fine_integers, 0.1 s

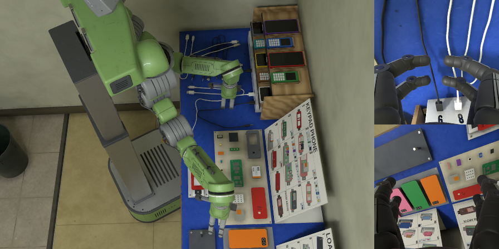R 98 -601 1007, 0 0 -100, 70 71 0, 126, tips 18 -74 147, 18 74 147, -18 74 147, -18 -74 147. L 408 -125 843, -3 2 -100, 58 81 0, 18, tips 19 17 130, 18 -17 130, -18 -17 130, -18 17 131. Base. Camera -124 -968 2527, 17 44 -88, 88 -47 -6
9810,-60089,100654,11931,29056,-19,12610,1842,-7386,14667,1842,7369,14672,-1842,7369,14672,-1842,-7368,14672,40781,-12484,84290,-9493,-29549,-197,1771,1863,1710,13048,1842,-1661,13043,-1842,-1680,13049,-1842,1663,13081,0,0,0

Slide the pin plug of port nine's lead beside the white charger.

9816,-60091,100653,11926,29046,-37,12610,1842,-7381,14669,1842,7362,14674,-1842,7362,14674,-1842,-7362,14674,34821,-12726,83834,-11471,-29030,-125,1790,1863,1721,13047,1842,-1669,13005,-1842,-1656,13002,-1842,1676,13075,4,-5,1
